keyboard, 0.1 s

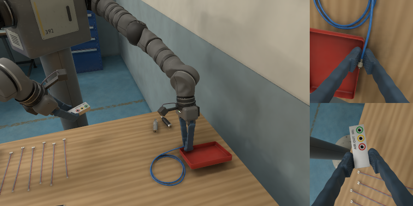R -277 438 541, 24 81 54, 70 24 -68, 27. L 130 577 524, 9 93 -36, -24 37 90, 2. Camera 1397, 1 59 81, 100 -1 0

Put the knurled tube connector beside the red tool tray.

R> x27 L> r1 z2
